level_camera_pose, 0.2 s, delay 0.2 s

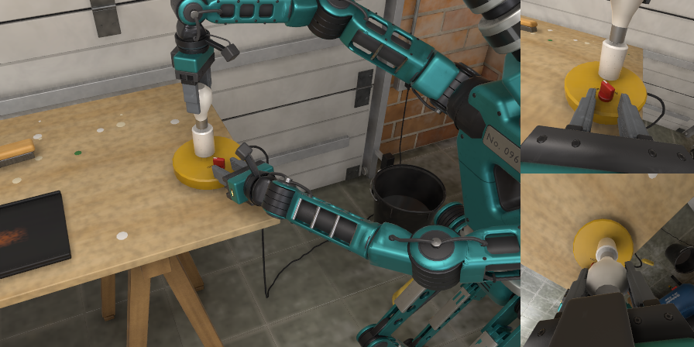R -141 598 951, 0 100 0, 30 0 95, 54. L -86 724 870, -55 28 79, 82 0 57, 36. Camera 1611, -1 65 76, 100 2 0
R465650488500600500530500595054 L479681468445528579582500557036

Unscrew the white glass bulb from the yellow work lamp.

R465650488500600500509500600069 L479682467445529578582500557036
